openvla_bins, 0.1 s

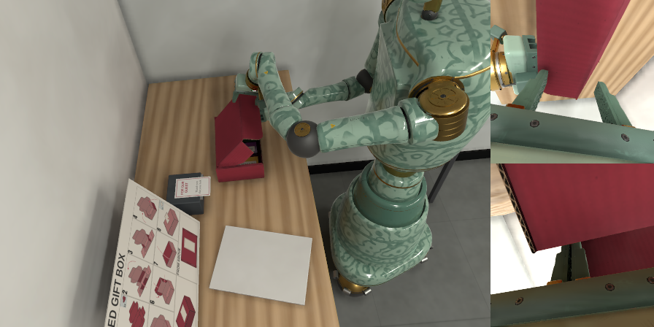R -21 -189 1432, -97 18 18, 3 76 -65, 2. L 2 -213 1318, -23 32 92, -97 -8 -22, 67. Base. Camera 1099, -8 -62 -78

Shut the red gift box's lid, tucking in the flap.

128 128 128 128 128 128 0 128 128 128 128 128 128 157 128 128 128
